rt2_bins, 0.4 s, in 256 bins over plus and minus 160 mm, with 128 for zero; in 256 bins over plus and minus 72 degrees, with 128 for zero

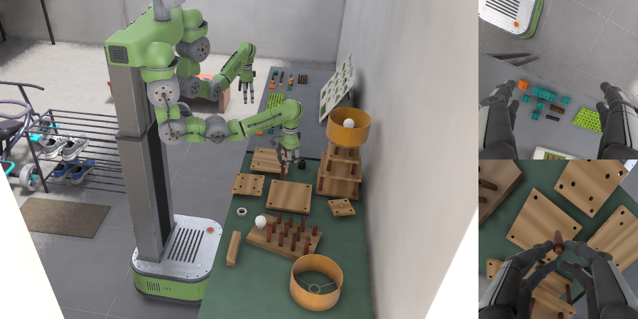R 535 -19 170, 1 0 -100, -60 80 0, 14, tips 18 -14 147, 18 16 147, -18 10 145, -18 -10 145. L 263 543 175, 0 0 -100, -37 93 0, 126, tips 18 74 147, 18 -74 147, -18 -74 147, -18 74 147. Base. Camera 578 -1464 1228, -14 79 -59, 98 18 1

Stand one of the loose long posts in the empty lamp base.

0 107 158 106 128 128 128 255 128 126 128 128 129 128 128 129 128 128 127 128 128 128 128 128 128 128 0 128 128 128 128 128 128 128 128 128 128 128 128 128 128 128
